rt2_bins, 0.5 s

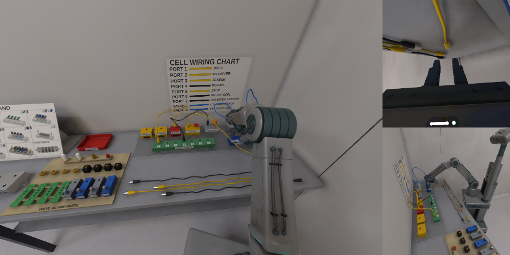R 561 -72 71, -31 -74 -59, 92 -38 0, 22. Base. Head 14 37. Camera 8 171 579, 77 20 -61, 25 -97 0

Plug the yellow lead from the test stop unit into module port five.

0 128 126 124 127 129 129 203 128 128 128 128 128
